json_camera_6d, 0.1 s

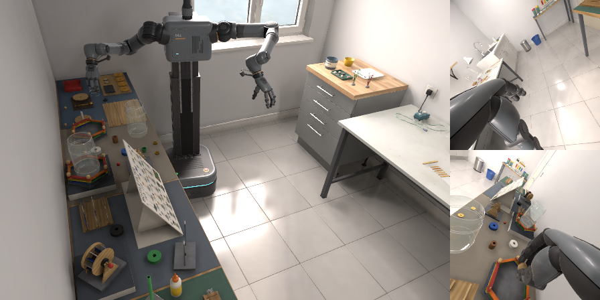R -738 -350 1846, -5 83 56, 13 56 -82, 9, tips 16 33 123, 25 59 125, 6 58 124, -14 43 57. L 208 -276 1820, -5 79 61, -70 -47 55, 96, tips 17 13 122, 29 -106 123, 6 -107 125, -18 -107 121. Base. Camera 1143, 6 -79 -61
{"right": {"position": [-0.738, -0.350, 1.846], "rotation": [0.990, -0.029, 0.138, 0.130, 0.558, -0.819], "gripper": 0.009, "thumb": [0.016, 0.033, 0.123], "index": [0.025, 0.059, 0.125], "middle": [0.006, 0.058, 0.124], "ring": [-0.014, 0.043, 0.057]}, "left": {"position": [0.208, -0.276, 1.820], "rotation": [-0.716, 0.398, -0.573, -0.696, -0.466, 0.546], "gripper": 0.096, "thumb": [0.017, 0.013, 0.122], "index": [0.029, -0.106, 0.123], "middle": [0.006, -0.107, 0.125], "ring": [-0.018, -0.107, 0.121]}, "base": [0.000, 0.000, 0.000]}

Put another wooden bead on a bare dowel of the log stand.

{"right": {"position": [-0.739, -0.330, 1.861], "rotation": [0.990, -0.029, 0.137, 0.130, 0.558, -0.819], "gripper": 0.000, "thumb": [0.016, 0.039, 0.121], "index": [0.025, 0.056, 0.124], "middle": [0.006, 0.054, 0.122], "ring": [-0.014, 0.042, 0.058]}, "left": {"position": [0.208, -0.276, 1.821], "rotation": [-0.716, 0.398, -0.573, -0.696, -0.466, 0.546], "gripper": 0.096, "thumb": [0.017, 0.013, 0.122], "index": [0.029, -0.106, 0.123], "middle": [0.006, -0.107, 0.125], "ring": [-0.018, -0.107, 0.121]}, "base": [0.000, 0.000, 0.000]}
